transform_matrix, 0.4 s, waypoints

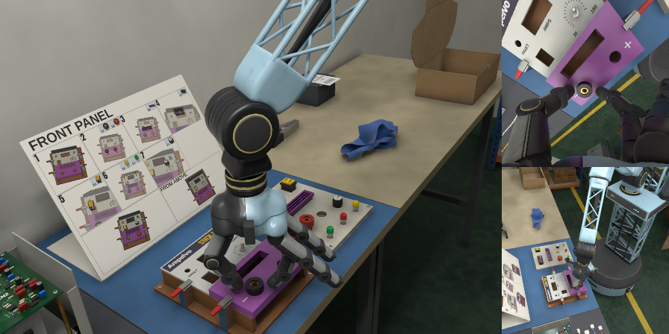R 755 238 83, 0 -1 -100, -97 -24 0, 38, tips 0 -32 176, 30 125 157, 0 29 178, -30 125 157. Camera 592 814 621, 23 -85 -48, -97 -22 -7
matrix: 0.238 -0.971 0.004 0.755 -0.971 -0.238 -0.008 0.238 0.009 -0.002 -1.000 0.083; gripper: 0.038; thumb: 0.000 -0.032 0.176; index: 0.030 0.125 0.157; middle: 0.000 0.029 0.178; ring: -0.030 0.125 0.157

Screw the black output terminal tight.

matrix: 0.202 -0.979 0.004 0.755 -0.979 -0.202 -0.008 0.239 0.009 -0.002 -1.000 0.084; gripper: 0.013; thumb: 0.000 -0.028 0.176; index: 0.030 0.124 0.158; middle: 0.000 0.019 0.178
